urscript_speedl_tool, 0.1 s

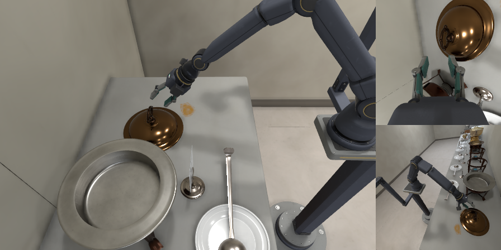R -123 572 612, -64 76 11, 76 65 -3, 46. Camera 773, -4 76 65, 100 5 0

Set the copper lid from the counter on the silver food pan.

speedl(in_tool([0.027, 0.020, 0.144, -0.31, 0.20, 0.13]), a=5)
rq_move(133)
